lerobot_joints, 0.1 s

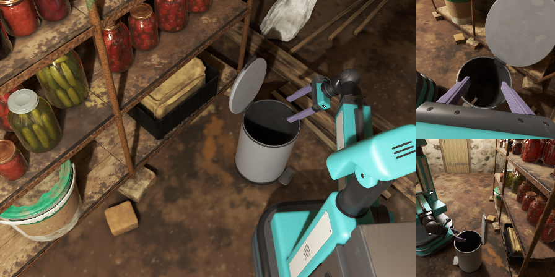R joints 11 94 10 40 -94 -88, 597 68 446, 10 63 -77, 99 -17 0, 94. Torso joints 92. Camera -381 533 1760, 54 -8 -84, -8 -100 4
{"j1.pos": 11.0, "j2.pos": 94.2, "j3.pos": 10.2, "j4.pos": 40.0, "j5.pos": -94.4, "j6.pos": -88.3, "grip.pos": 74, "t1.pos": 92.5}

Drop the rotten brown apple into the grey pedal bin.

{"done": true}
